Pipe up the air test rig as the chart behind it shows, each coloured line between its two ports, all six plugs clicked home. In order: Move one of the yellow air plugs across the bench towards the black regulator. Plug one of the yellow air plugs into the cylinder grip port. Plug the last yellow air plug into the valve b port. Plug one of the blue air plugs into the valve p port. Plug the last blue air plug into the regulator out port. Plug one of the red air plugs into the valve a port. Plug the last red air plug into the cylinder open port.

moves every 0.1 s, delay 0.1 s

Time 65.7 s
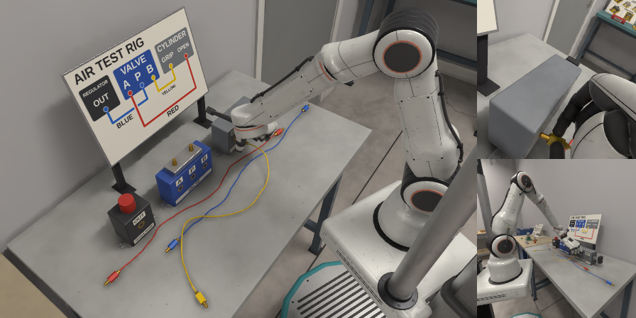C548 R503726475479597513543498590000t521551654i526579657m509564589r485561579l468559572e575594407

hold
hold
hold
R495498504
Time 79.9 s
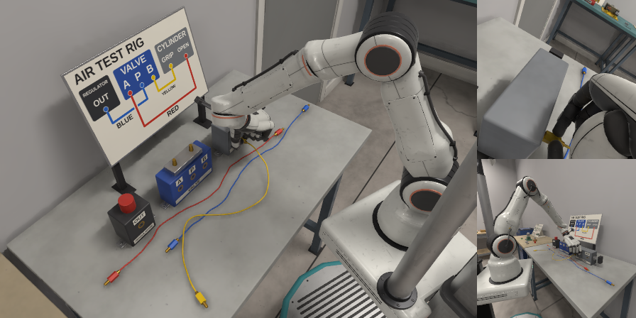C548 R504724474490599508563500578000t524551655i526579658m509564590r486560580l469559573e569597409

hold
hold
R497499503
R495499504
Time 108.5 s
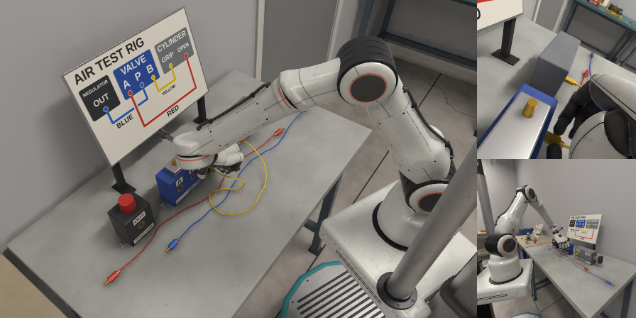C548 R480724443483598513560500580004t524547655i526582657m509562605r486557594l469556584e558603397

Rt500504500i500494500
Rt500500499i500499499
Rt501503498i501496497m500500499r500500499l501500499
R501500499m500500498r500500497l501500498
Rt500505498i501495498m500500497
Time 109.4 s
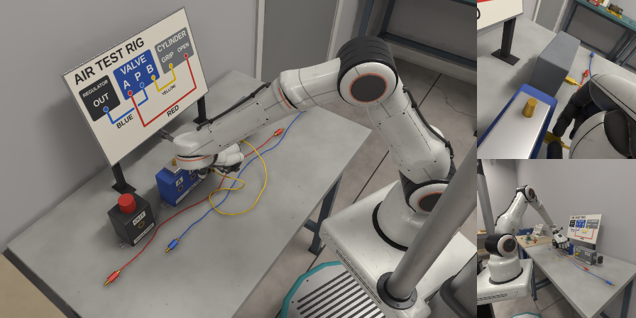C548 R480724443483598513560500580000t525550655i526579657m509562600r486558589l470556581e558603397

hold
Rt500508496i501492496m500500498r500500498l501501498
Rt501509496r500500498
Ri502491495m500501497r500501498l500501498
Rt501510496i502490495m500501497r500501497l500501498
Rm500500496r500501496l500501497
Rm500500496r500501496l501501497
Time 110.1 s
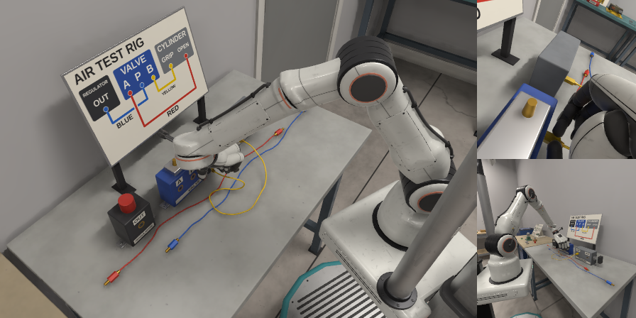C548 R480724443483598513560500580000t525550655i526579657m509563596r486559585l469558577e558603397

Rm500500496r500501497l500501497
Rm500501497r499501497
hold
hold
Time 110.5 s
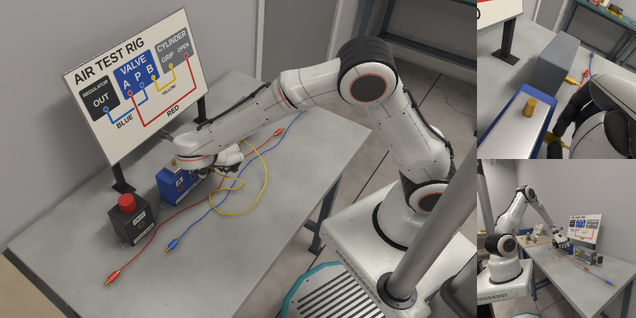C548 R480724443483598513560500580000t525550655i526579657m509563590r486560580l469559573e558603397

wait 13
R502499500
hold
hold
R502499500m500501499r500501499l501500499
Rt501511495
Rt501513494i502488494
Rt502515492i503486492
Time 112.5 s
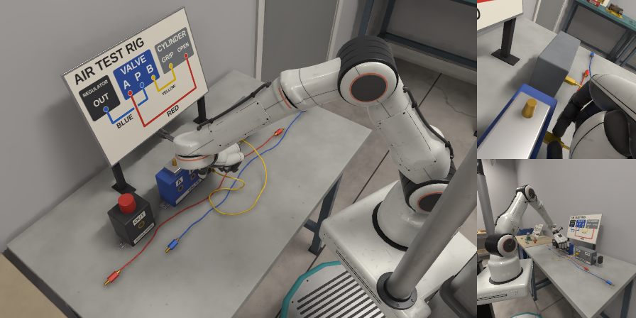C548 R480724443483598513560500580000t525550655i526578657m509564589r486561579l469559572e558602397

Rt502517491i503484491
R501499500t502516492i503485492
Rt501513494i502489494m500500499r500501499l500501499
Rt501512494
Rt501513494i500488493
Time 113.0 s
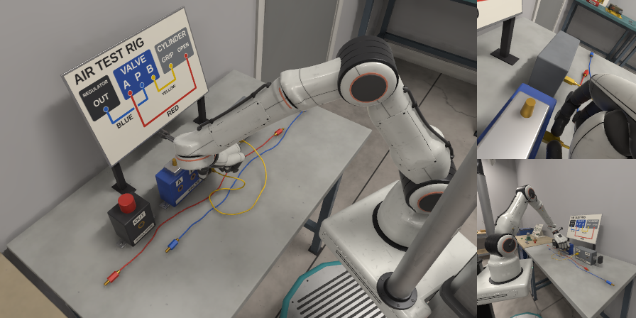C548 R480724443484598513560500580000t525550655i528578657m509564589r486561579l468560572e558603397

Rt501510495i500491495
hold
hold
Rm500500501l501499501
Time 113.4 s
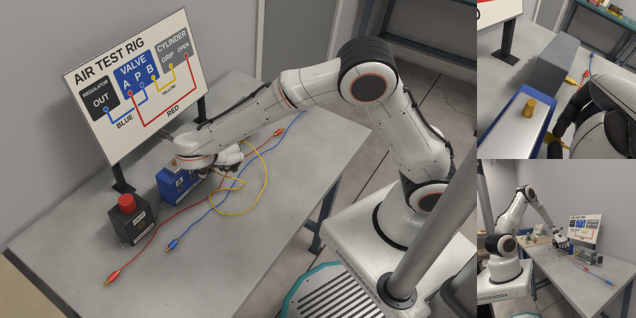C548 R480724443483598513560500580000t524550655i526578657m509564589r486561579l469559572e558603397

R501499501
hold
R500499501
Rt502512494i502489494
Rt503514493i503487493
R499499501t503516492i503486492
Rt503518491i503484490
Rt503520490i503482489
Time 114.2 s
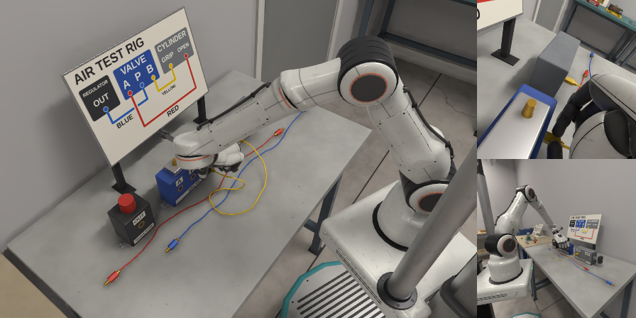C548 R480724443484598513560500580000t524550655i526578657m509564589r486561579l469559572e558603397

Rt504521489i504481488
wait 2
R498499503
R496499504
R494499505
R493499506
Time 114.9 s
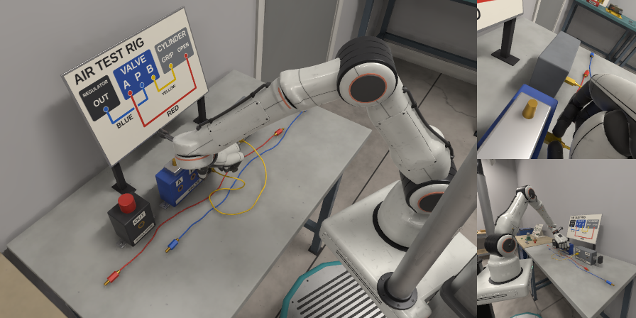C548 R480724444484598513561500580000t524550655i526578657m509564589r486561579l469559572e558603398

R492499506
R493499506
Rt504520490
hold
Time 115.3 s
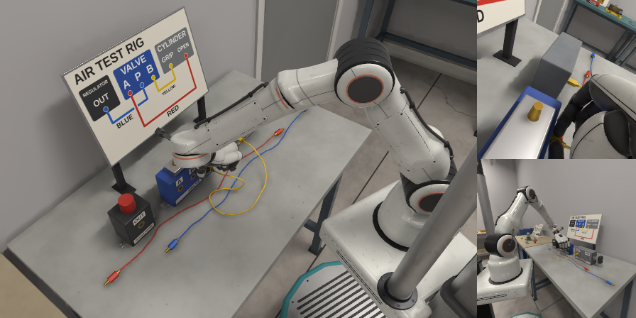C548 R478724445484598513561500579000t522550655i526578657m509564589r486561579l469559572e557604398

hold
hold
R494499505
R493499506
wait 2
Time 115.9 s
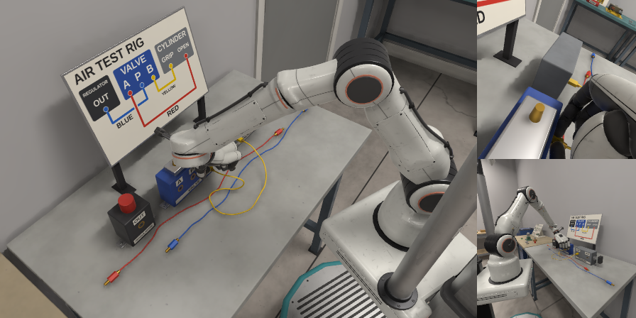C548 R478724445484598513561500579000t520551655i526579657m509564589r486561579l469559572e556604398

hold
R498499502
R502499500
R502499499
hold
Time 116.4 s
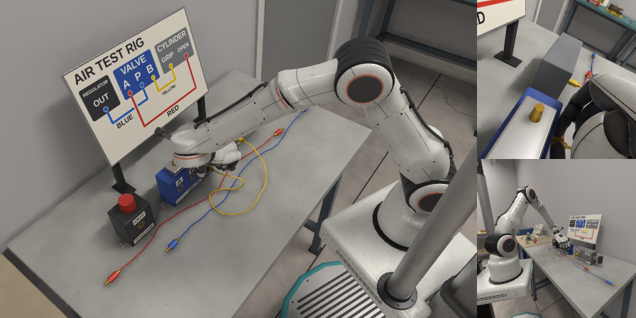C548 R478724445483598513561500579000t520551655i526578657m509564589r486561579l469559572e557603398

Rt505516492i503484490m500500499
hold
Ri503485491
Rt504511495i502489494m500500499l500501499
Rt504509496i502491495
R502499499m500500501l501500500
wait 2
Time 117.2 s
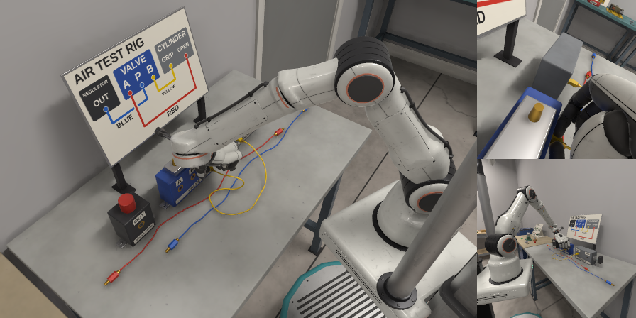C548 R478724445483598513560500580000t521550655i526578657m509564588r486561579l468560571e557603398

R502499499t503512494i502488493
R503499498t504514493i503486492
Rt504516492i503484490
Rt503518491i502483489
Rt503520489i502481487
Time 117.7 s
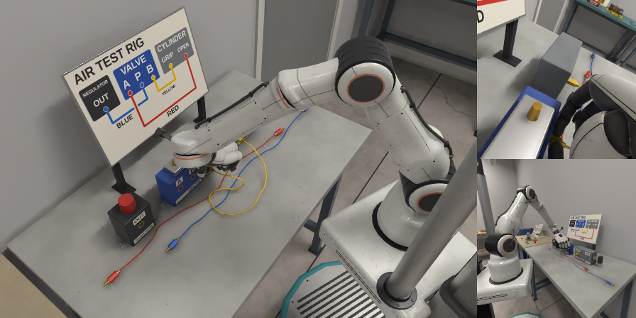C548 R478724444483598513560500580000t523550655i528578657m509564589r486561579l469560572e558603398

hold
hold
Ri502481488
R503499498
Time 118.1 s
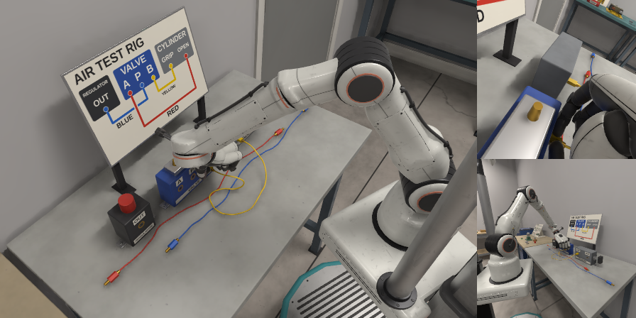C548 R478724444484598513561500580000t522551655i527578657m509564589r486561579l469560572e557603398

R504499497
hold
R504499498
hold
Rt503517491i504483490
R503499499t501507497i501493496
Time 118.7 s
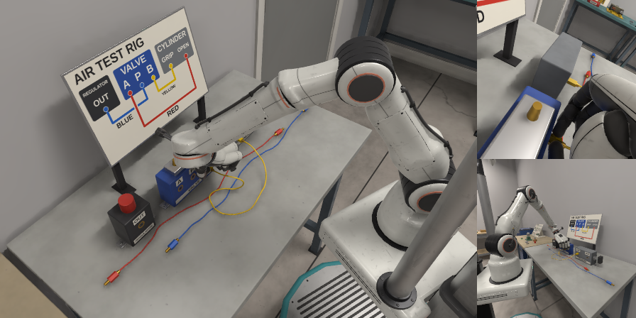C548 R478724444483598513560500580000t523550655i526578657m509564589r486561579l469560572e558603398

R502499499t500499500i500501500
Rt500499500
R501500500t500498500i500502500
Rt500497500i500502500
Rt500495500i499505500m500500501r500500501l500500501
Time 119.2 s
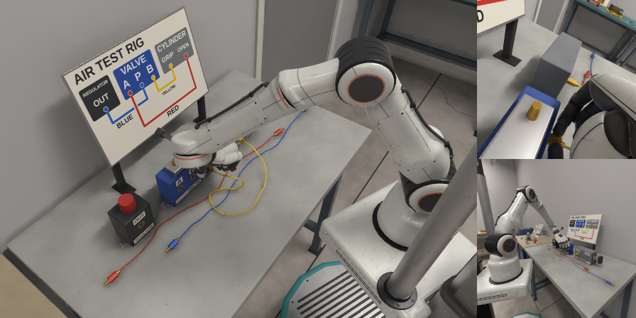C548 R479724444484598513560500580003t523548655i526580657m509564589r486561579l469560572e558603398

R502499499t500491500i498512499m500499507r500499502l500499502
Rt501494500m500499508r500497509l501497507
R502498499t501498500m500500508r500498506l501497509
Ri500501500m499499508r500498509l501499505
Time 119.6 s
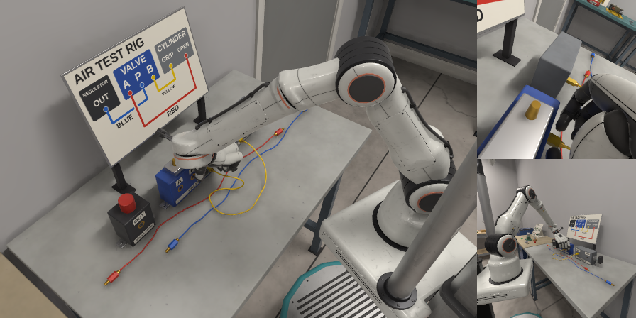C548 R479724444483598513560500580016t523541655i524592656m509563596r486559585l469557577e558603398

Rt501501500m499499507r500498507l500501504
Rm500500503r500498505l501500502
Rm500500503r500500503l501500502
R507495496l501499502
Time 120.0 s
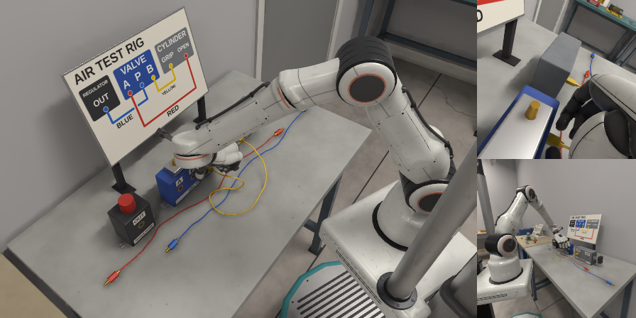C548 R479724444483598513560500580015t524541655i524592656m509562603r486557593l469557582e558603398

R514490491
R521482489499501500500
R527476492499504499500l500499501
R532482509499511499500
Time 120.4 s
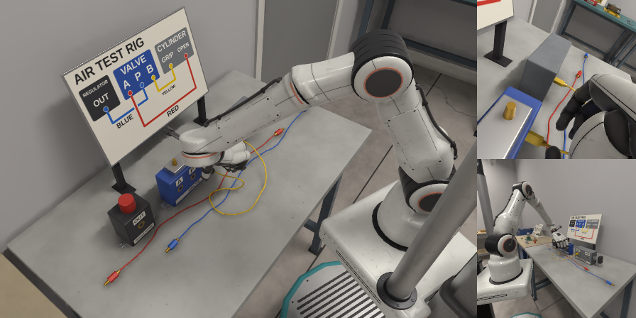C548 R485718441483598512561500579015t524541655i525592656m509562605r486557594l470556584e563599396

R537494529498518498500
R538504542497522497500
R537507546497523497500
R537507546498523497500
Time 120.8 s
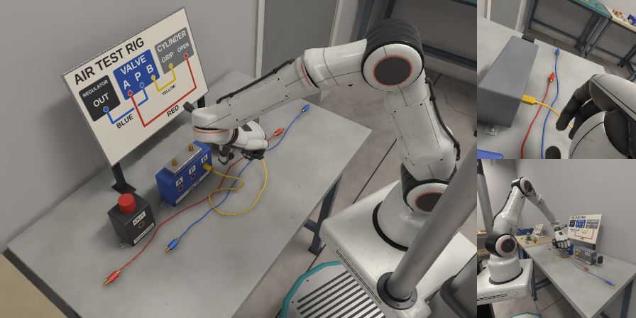C548 R501716454489599513580501559015t524541655i525592656m509562605r486557594l469555585e569596401

R537507545498523498500
R538507546498523498500
R537507545497523498500
R537507545497523499500
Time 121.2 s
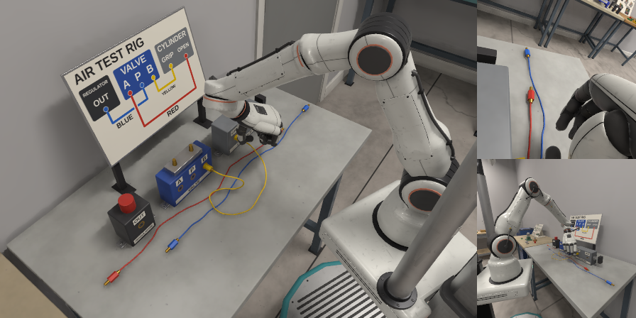C548 R517720473496599511596501529015t524541655i525592656m509562605r486557594l469555585e567599412

R537507546498522499500
R538507546498523499500
R537506545498522500500
R537506545498522500500
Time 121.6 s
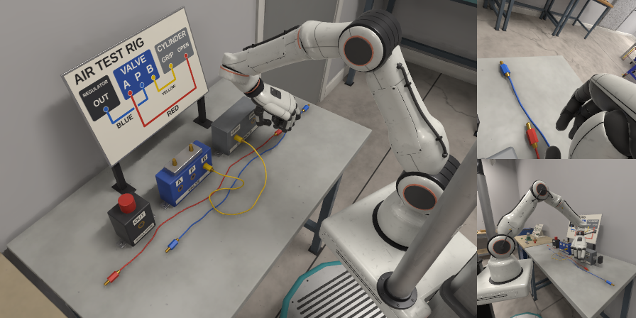C548 R533723494500600507600501494015t524541655i525592656m509562605r486557594l469555585e567605427

R537507544498522500500
R537507544498522500500
R537507543498521501500
R532506537498518501500
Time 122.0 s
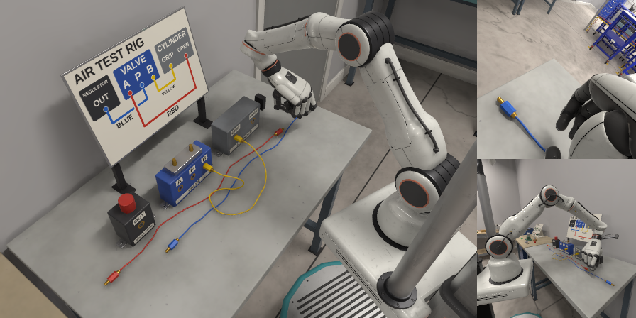C548 R549726513501600502592500461015t524541655i525592656m509562605r486557594l469555585e570614444

R526505530499515501500
R518503521500511501500
R513501514501507500500
R507500507501503500500
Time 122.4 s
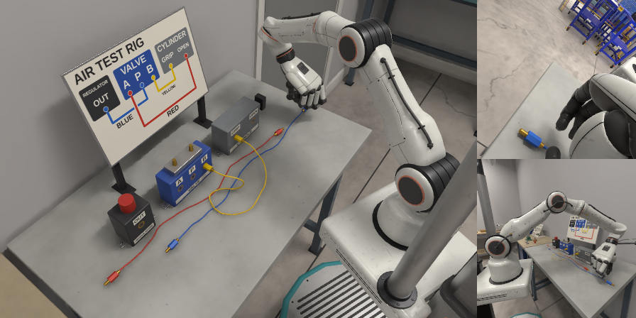C548 R559728525499600499581500442015t524541655i525592656m509562605r486557594l469555585e575624456

hold
R500499500
hold
Rt500501500i500498500
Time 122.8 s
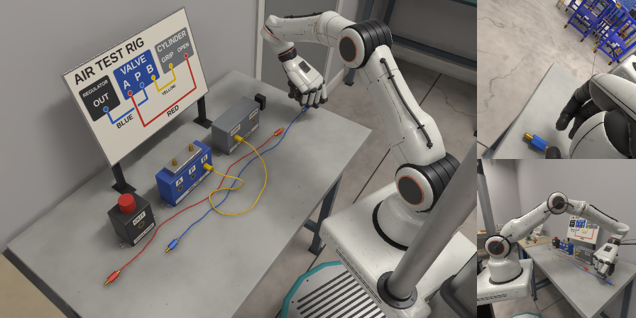C548 R560728527499600500581500441015t524541655i525592656m509562605r486557594l469555585e576625458

R502505501t500505500i500495500
R502512503
R502516503i501495500
R502516502t500502500i501495500
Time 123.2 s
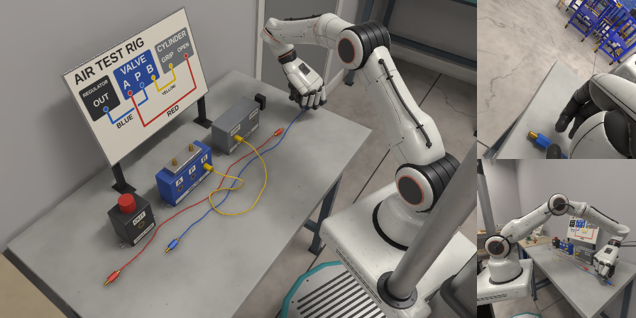C548 R560732528500600500581500441009t524546655i525588657m509562605r486557594l469555585e575627459

R502512501501500500500t500502500i501495500
R501509500t500503500i500495500
R501504500t500503500i500495500
Rt500504500i500495500
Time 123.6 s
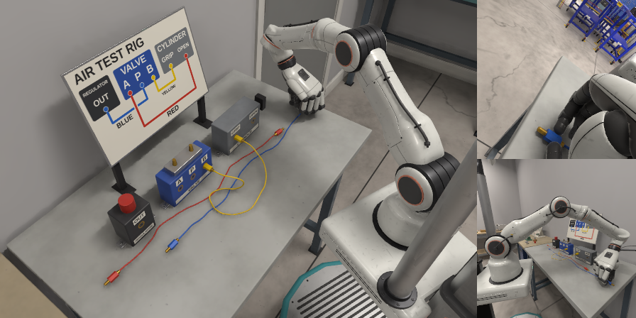C548 R560737528500600500581500441003t525549655i526583657m509562605r486557594l469555585e575630461

R501499499t500501499i500498499
Rt501502497i501496497m500500498r500500498l501501498
Rt500504497i501495497m500500497r500500497l501501497
Rt500504499m500500497r500500497
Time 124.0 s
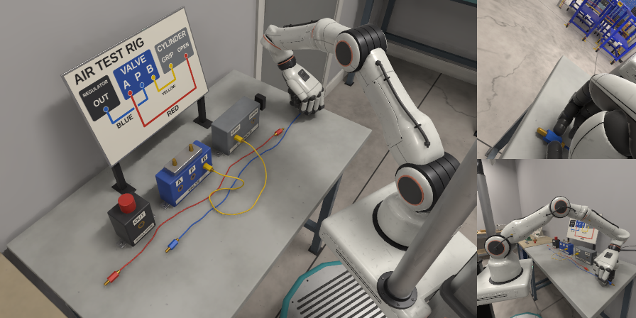C548 R560737528500600500581500441000t525550654i526580656m509562604r486557593l470556583e575630461

R500498500t500504499m500500498r500500497l500500498
R500496500t501505499i501496499m500500498r500501498
R501492499i501495498m500500498r500501498l500500498
R501487499t501506498i501494498m500500498r500501498
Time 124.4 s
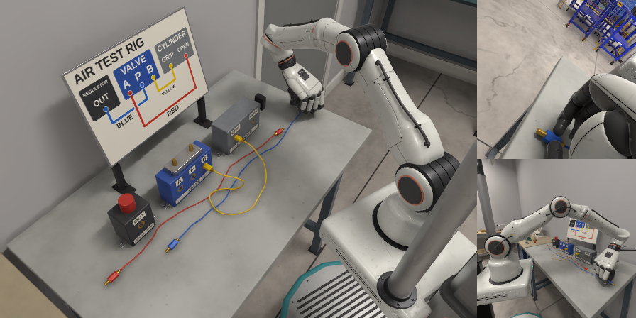C548 R560737528500600500581500441000t525550654i526580657m509562601r486558590l470556581e575630461

R501483499t501507497i501493497m500500498
R501481499
R501486499t501509497i501492496m500500498r499500498l501501499
hold
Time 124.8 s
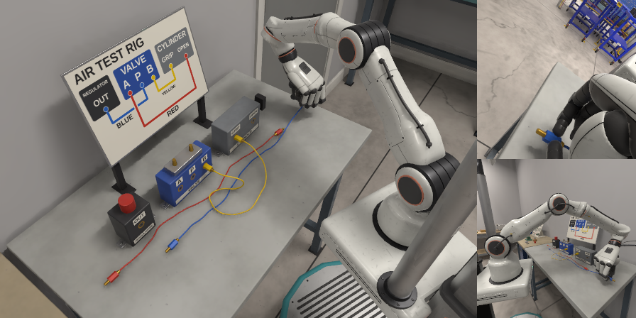C548 R560729528500600501581501441000t525550655i526580657m509562599r486558588l470556580e576627459

R500500500t501510496i501491495m500500498l500501499
hold
Rt501511495i502489494r500501498l500500499
hold
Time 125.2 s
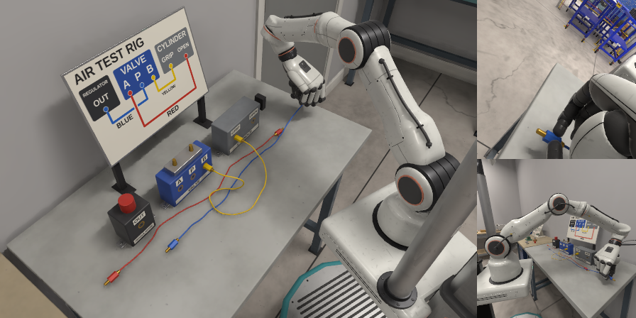C548 R560729528500600500581500441000t524551655i526580657m509562597r486558586l469557578e576627459

R500498494500499499500t501512494i502488493m500500499l501500499
R496494485501495499500
R492489475502490499500t502513494i503487493m500500498r500500499l501500499
R488484464503485498500
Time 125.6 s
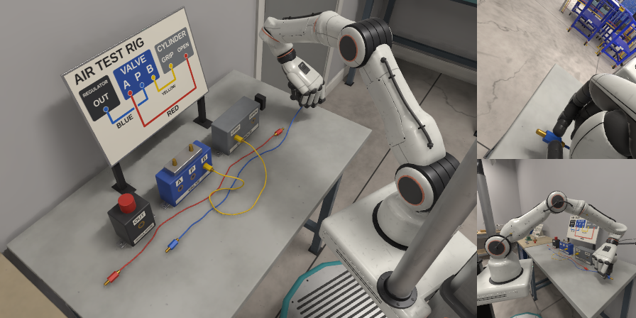C548 R559728524501600501584500445000t524551655i526580657m509562596r486559585l469557577e575624456

R485481455503482498500t502514493i503486492m500501498r500501498l500501499
R483479447503479497500
R482478443503478497500t502515492i502485491l500501499
R481478442503477497500
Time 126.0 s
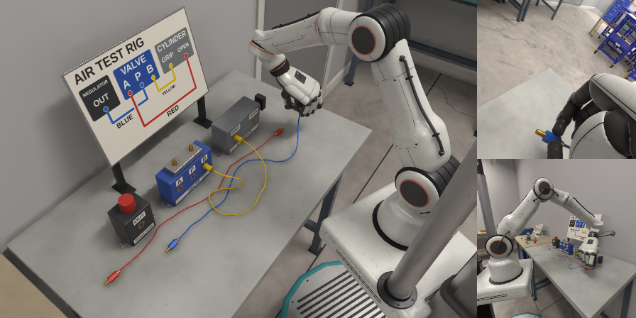C548 R552720504502600507596500472000t525551655i527579657m509563593r486560583l469558576e575607438

R479480443503477496500t502516492i502484491m500500499r500500499l501500499
R476486443503478496500
R472492443503479497500t502518491i503483490m500500498r500501498l501500499
R470496444502479497500
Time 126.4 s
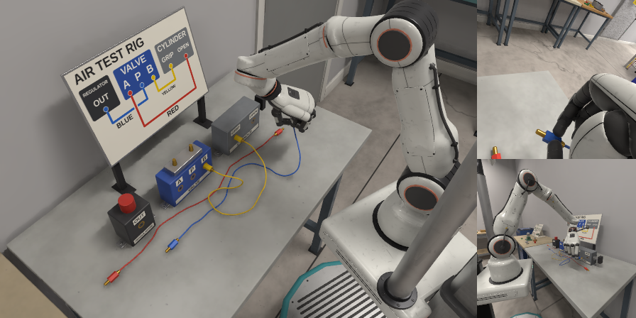C548 R542713479503599515600496507000t525551655i526579657m509563592r486560582l469558575e578595416

R468498444502479497500
R467500445502479498500t503519490i504482489m500500499l500501499
R468500446502479498500
R469500446502479498500t503520489i504481488m500501498r499501498l500500499
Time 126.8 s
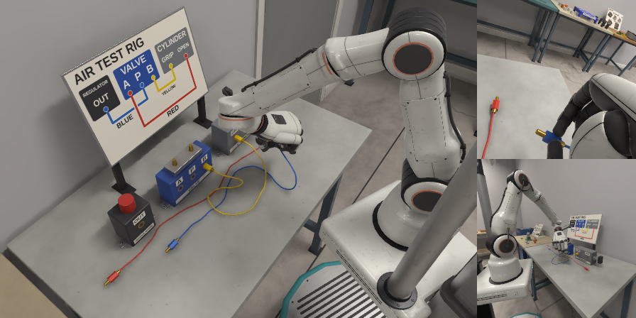C548 R528712455502598521592490538000t524551655i526579657m509563591r486560581l469559574e578592403

R467500445502478498500
R467501446502478498500
R466504450502480498500
R461511456502483499500
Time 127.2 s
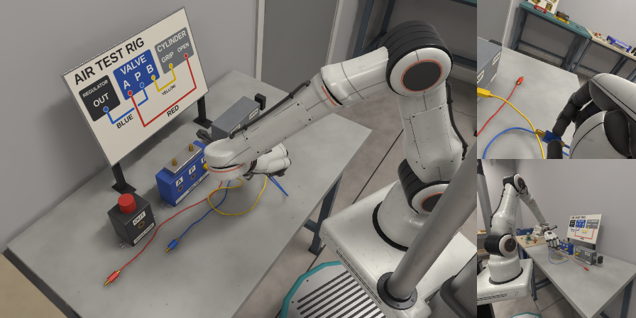C548 R513712431498596527574483565000t525551655i527579657m509564589r485561580l469559573e575593393

R461518467501487500500
R466521479500491500500
R474518489499494500500
R481513494
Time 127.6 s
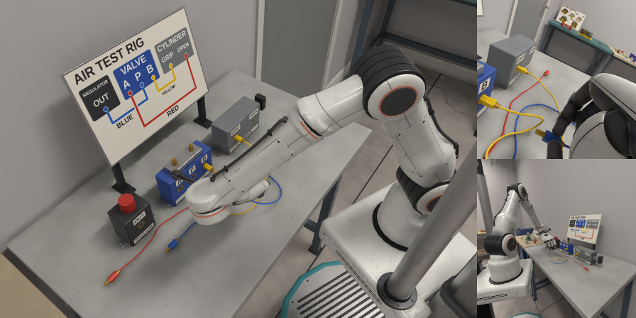C548 R498720418496596529561479576000t525551655i527579657m509564589r485561580l469559573e563599385

R488507498499498501500
R495503500
hold
hold
